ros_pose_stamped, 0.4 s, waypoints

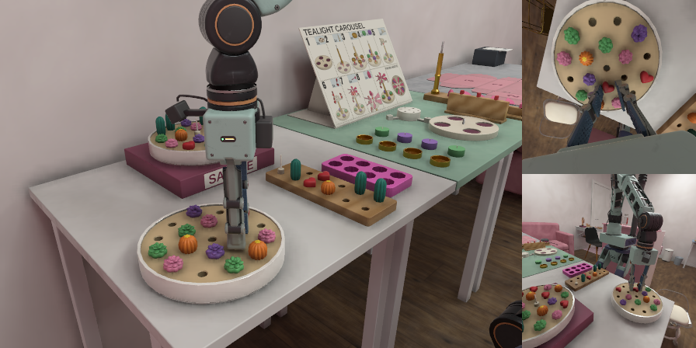R 416 436 56, -1 1 -100, 69 -72 -1, 31. Camera 3 754 377, 68 -60 -41, -67 -74 -2
pose: {position: {x: 0.4155, y: 0.4361, z: 0.0565}, orientation: {x: -0.928, y: -0.373, z: 0.002, w: 0.004}}
gripper: {position: 0.0307}

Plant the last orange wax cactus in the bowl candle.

pose: {position: {x: 0.4187, y: 0.4002, z: 0.0863}, orientation: {x: -0.926, y: -0.377, z: 0.001, w: 0.005}}
